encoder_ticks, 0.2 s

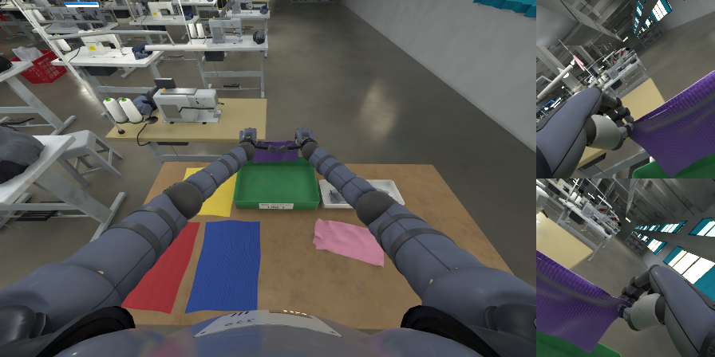R joints 52 11 -52 43 -15 -25 66, 807 -147 204, 51 0 -86, 86 1 51, 1, tips 16 43 122, 20 59 125, 4 58 125, -12 53 122, -27 55 109. L joints 56 0 -60 32 -22 -28 79, 809 71 202, 51 1 -86, -86 -1 -51, 0, tips 16 -47 121, 22 -59 125, 4 -56 124, -12 -54 121, -27 -55 109. Torso joints 881. Base. Head 0 52. Camera 125 0 786, 61 0 -79, 0 -100 0
2637,2169,1454,2532,1880,1767,2798,1,16,43,122,20,59,125,4,58,125,-12,53,122,-27,55,109,2688,2052,1369,2412,1800,1730,2945,0,16,-47,121,22,-59,125,4,-56,124,-12,-54,121,-27,-55,109,881,0,0,2048,2047,2640

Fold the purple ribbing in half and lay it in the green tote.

2637,2169,1454,2532,1880,1767,2798,0,17,55,117,20,49,122,5,53,123,-12,53,122,-27,55,109,2688,2052,1369,2413,1800,1729,2945,0,17,-57,117,21,-48,121,4,-54,123,-12,-54,121,-27,-56,109,881,0,0,2048,2046,2640
